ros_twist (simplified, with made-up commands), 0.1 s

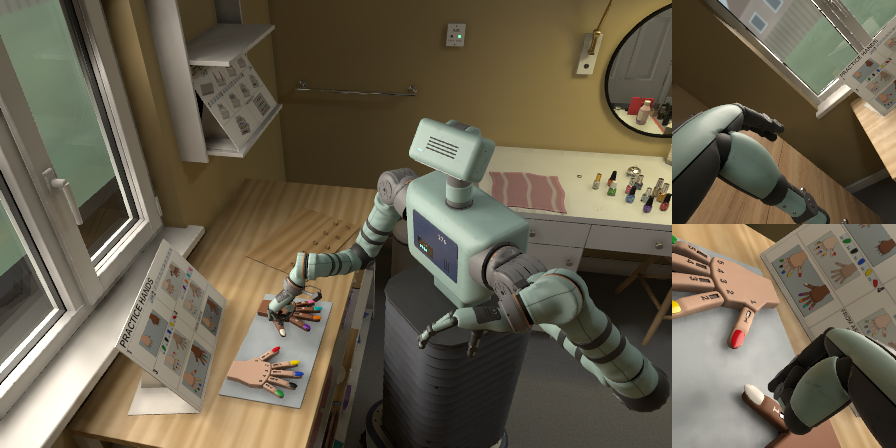R 470 -211 838, 0 0 -100, 100 -9 0, 0, tips 17 38 67, 14 40 105, 5 37 63. L 355 364 1250, 38 -18 -91, -82 38 -42, 81, tips 13 10 103, 18 -89 104, 3 -90 105. Base. Camera 783 802 1930, -37 -73 -58, -88 47 -3

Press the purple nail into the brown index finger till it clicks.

right_twist: {linear: {x: -0.050, y: 0.008, z: 0.000}, angular: {x: 0.04, y: -0.19, z: -0.09}}
right_gripper: {position: 0.000}
right_thumb: {thumb_x: 0.000, thumb_y: 0.000, thumb_z: 0.000}
right_index: {index_x: 0.000, index_y: 0.000, index_z: 0.000}
right_middle: {middle_x: 0.000, middle_y: 0.000, middle_z: 0.000}
left_twist: {linear: {x: 0.000, y: 0.000, z: 0.000}, angular: {x: 0.00, y: 0.00, z: 0.00}}
left_gripper: {position: 0.081}
left_thumb: {thumb_x: 0.000, thumb_y: 0.000, thumb_z: 0.000}
left_index: {index_x: 0.000, index_y: 0.000, index_z: 0.000}
left_middle: {middle_x: 0.000, middle_y: 0.000, middle_z: 0.000}
cmd_vel: {linear: {x: 0.000, y: 0.000}, angular: {z: 0.00}}
